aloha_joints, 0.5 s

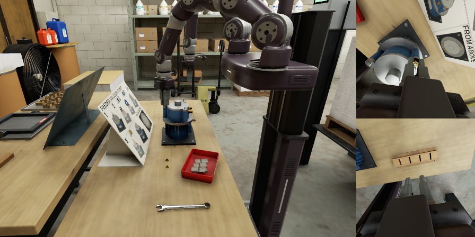R joints 46 35 16 123 2 6 -48, 271 -405 230, 1 0 -100, 1 -100 0, 20. L joints -39 53 17 80 0 30 86, 413 -97 190, 0 1 -100, 73 -68 -1, 12. Torso joints 893. Base. Camera 373 894 534, -2 -92 -40, -100 3 -1
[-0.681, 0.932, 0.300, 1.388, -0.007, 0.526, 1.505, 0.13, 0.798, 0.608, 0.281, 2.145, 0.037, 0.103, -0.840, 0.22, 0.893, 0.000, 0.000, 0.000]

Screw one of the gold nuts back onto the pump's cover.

[-0.681, 0.935, 0.307, 1.372, -0.007, 0.534, 0.435, 0.00, 0.798, 0.610, 0.280, 2.143, 0.038, 0.104, -0.841, 0.22, 0.893, 0.000, 0.000, 0.000]
